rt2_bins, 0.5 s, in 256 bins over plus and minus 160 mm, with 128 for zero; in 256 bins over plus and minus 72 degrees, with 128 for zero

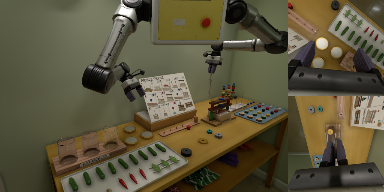R 329 -298 374, -16 20 -97, 76 65 0, 9. L 93 214 279, -35 -51 -79, -84 55 2, 94. Base. Camera -874 232 594, 95 -5 -31, -5 -100 0

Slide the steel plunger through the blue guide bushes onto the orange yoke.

0 147 54 134 128 128 157 255 128 128 128 128 128 128 0 128 128 128
